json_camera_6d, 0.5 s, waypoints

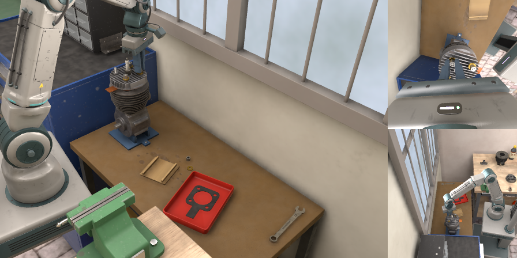R -176 -200 1329, -2 78 62, -44 55 -71, 12. Base. Camera 943, 2 -79 -61
{"arm": {"position": [-0.176, -0.200, 1.329], "rotation": [0.898, 0.290, -0.331, -0.439, 0.549, -0.711], "gripper": 0.012}, "base": [0.000, 0.000, 0.000]}

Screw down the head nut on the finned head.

{"arm": {"position": [-0.174, -0.200, 1.330], "rotation": [0.102, 0.623, -0.776, -0.994, 0.044, -0.095], "gripper": 0.027}, "base": [0.000, 0.000, 0.000]}
